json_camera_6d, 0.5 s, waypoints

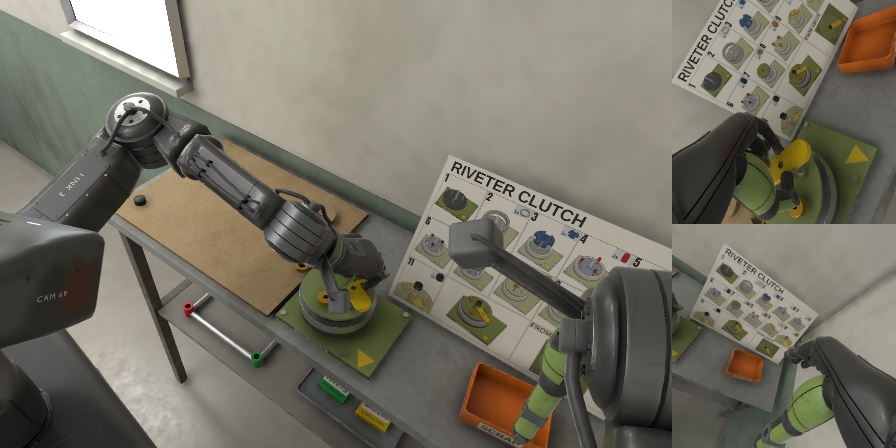R 189 133 389, -7 71 70, 67 -49 56, 96, tips 15 -12 123, 21 106 124, 4 106 125, -13 107 122, -28 104 102. L 30 114 755, -10 61 78, -91 26 -33, 13, tips 17 -27 107, 17 -65 108, 6 -45 63, -10 -43 56, -22 -41 51. Base. Camera 736, 7 -71 -70
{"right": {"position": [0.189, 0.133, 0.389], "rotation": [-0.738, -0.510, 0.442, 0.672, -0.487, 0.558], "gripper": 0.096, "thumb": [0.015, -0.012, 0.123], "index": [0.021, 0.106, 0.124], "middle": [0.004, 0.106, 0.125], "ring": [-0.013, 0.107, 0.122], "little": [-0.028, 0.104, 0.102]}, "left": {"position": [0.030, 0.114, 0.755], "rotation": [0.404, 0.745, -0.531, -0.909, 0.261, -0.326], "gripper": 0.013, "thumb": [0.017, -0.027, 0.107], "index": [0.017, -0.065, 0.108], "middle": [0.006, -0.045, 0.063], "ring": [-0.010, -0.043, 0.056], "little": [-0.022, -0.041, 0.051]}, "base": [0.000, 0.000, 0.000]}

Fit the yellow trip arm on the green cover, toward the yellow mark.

{"right": {"position": [0.189, 0.133, 0.389], "rotation": [-0.738, -0.509, 0.443, 0.672, -0.488, 0.558], "gripper": 0.096, "thumb": [0.015, -0.012, 0.123], "index": [0.021, 0.106, 0.124], "middle": [0.004, 0.106, 0.125], "ring": [-0.013, 0.107, 0.122], "little": [-0.028, 0.104, 0.102]}, "left": {"position": [0.027, 0.113, 0.756], "rotation": [0.404, 0.745, -0.531, -0.909, 0.261, -0.325], "gripper": 0.000, "thumb": [0.018, -0.037, 0.102], "index": [0.020, -0.053, 0.102], "middle": [0.006, -0.045, 0.063], "ring": [-0.010, -0.043, 0.056], "little": [-0.021, -0.041, 0.051]}, "base": [0.000, 0.000, 0.000]}
